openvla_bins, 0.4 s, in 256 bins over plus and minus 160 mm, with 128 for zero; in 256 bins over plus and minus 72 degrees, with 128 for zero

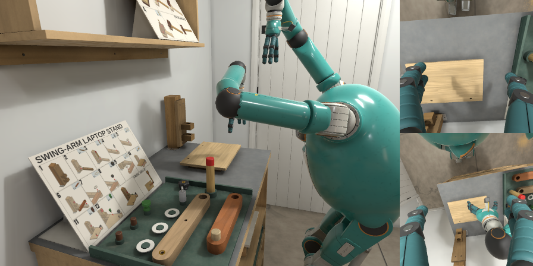R 295 -301 1054, 4 96 29, -48 27 -84, 126, tips 0 -75 146, 12 74 147, -12 74 147. L 159 -35 1122, 3 96 29, -46 27 -85, 126, tips 0 75 145, 12 -74 147, -12 -74 147. Base. Camera 510, -3 -96 -29

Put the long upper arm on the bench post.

128 128 128 128 128 128 255 128 128 128 128 128 128 128 128 128 128 128 128 128 128 128 255 128 128 128 128 128 128 128 128 128 148 140 130
